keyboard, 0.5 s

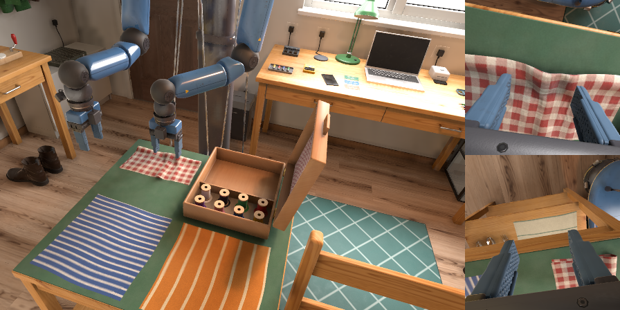R -408 593 785, 0 100 0, 27 0 96, 60. L -176 648 826, 0 100 0, 96 0 -28, 72. Base. Camera 1465, 5 62 79, 100 -8 0

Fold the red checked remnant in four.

L> d4 w18 z8
